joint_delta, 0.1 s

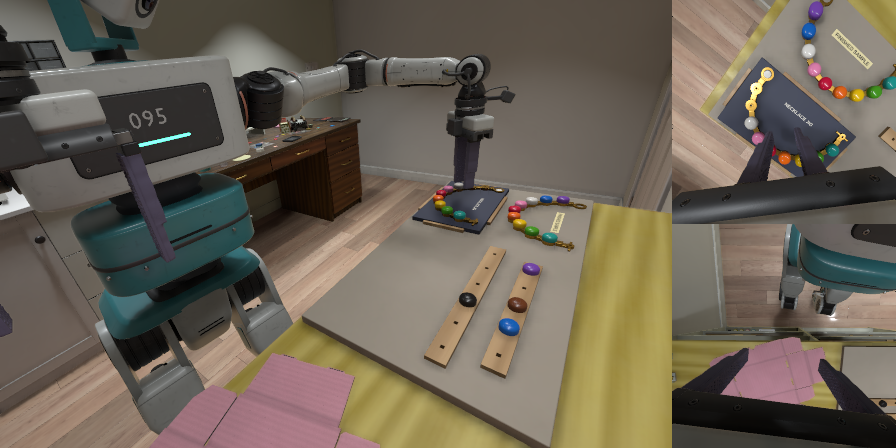R joints 108 41 -76 125 -63 102 -91, 305 -139 1053, 0 0 -100, 0 100 0, 128. L joints 65 99 -68 87 -86 87 44, 316 629 905, 0 0 -100, 82 -57 0, 38. Torso joints 333. Base. Camera 666 -126 1221, -67 58 -47, 69 71 -10

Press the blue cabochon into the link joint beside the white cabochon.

R500500500500500500500500 L499438533559473526592500 B500500500
